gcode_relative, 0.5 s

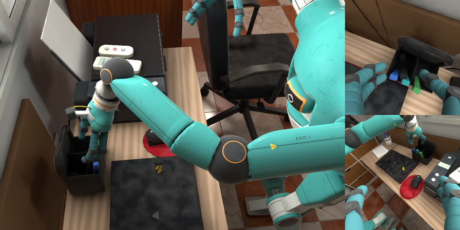R 373 -141 355, 47 62 -62, 69 -70 -17, 126, tips 0 -75 146, 12 74 147, -12 74 147. L 723 91 176, 45 15 -88, 32 -95 0, 60, tips 0 40 145, 12 -37 147, -12 -37 147. Camera 550 596 883, -6 -64 -77, -100 9 0

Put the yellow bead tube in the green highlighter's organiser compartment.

T1 G91 G1 X0.0 Y0.1 Z0.0
T2 G91 G1 X-117.0 Y5.1 Z0.5 A-0.6 B1.4 C-14.9 S60.4
